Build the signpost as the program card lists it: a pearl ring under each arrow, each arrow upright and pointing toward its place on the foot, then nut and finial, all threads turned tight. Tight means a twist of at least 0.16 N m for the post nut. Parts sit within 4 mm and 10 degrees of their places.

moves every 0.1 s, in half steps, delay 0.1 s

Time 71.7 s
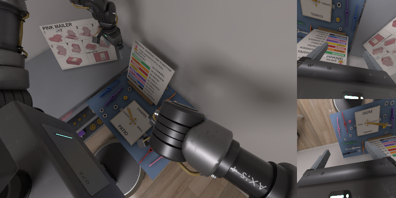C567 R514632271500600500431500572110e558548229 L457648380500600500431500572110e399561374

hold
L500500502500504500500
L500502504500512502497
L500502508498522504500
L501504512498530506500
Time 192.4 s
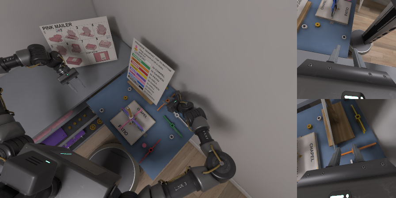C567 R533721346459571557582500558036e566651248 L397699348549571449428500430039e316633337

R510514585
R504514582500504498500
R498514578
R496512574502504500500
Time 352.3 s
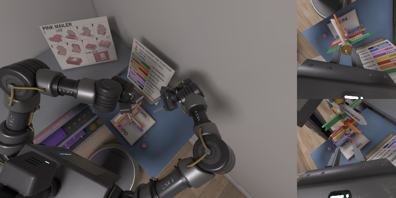C567 R507680313431571483476500597039e549612253 L476666308501600500489500599028e411592305

hold
L500500500500508500500
L500500500500544500500
L500500500500584500500
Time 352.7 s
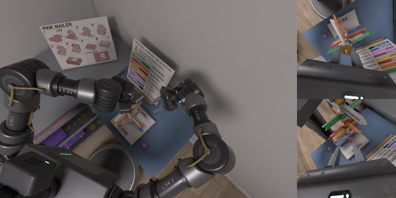C567 R507680313431571483476500597039e549612253 L476666308500600500501500600028e411591304

L500500500500604500500
L500500502500610500500e491478476
L500500502500610500500
L500500502500612500500
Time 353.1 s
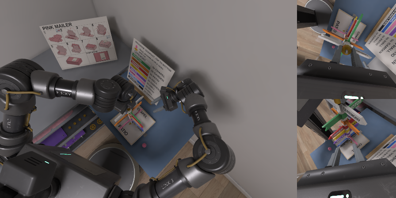C567 R507680313431571483476500597039e549612253 L476666308500600500569500572028e409587300

L500500502500612500500
L500500502500610500500
L500500502502610500500
L500500502502610498500e496482470
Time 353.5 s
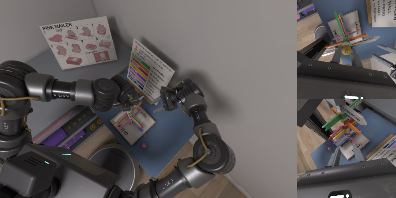C567 R507680313431571483476500597039e549612253 L476666308500600500600500501028e409584295

L500500502500610498500e497488478
L500500502500612500500e499494490
L500500502500610498500e498498498
L500500502500612498500e498500502
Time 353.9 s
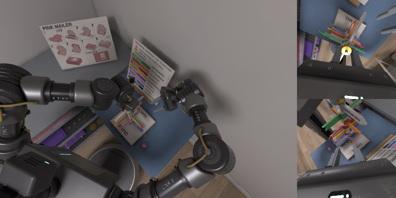C567 R508680313431571483476500597039e549612253 L476666308500600499571500430028e408583292

L500500502500610498500e498500504
L500500502500610498500e498500506
L500500502500612498500e498500504
L500500502500612498500e498500502
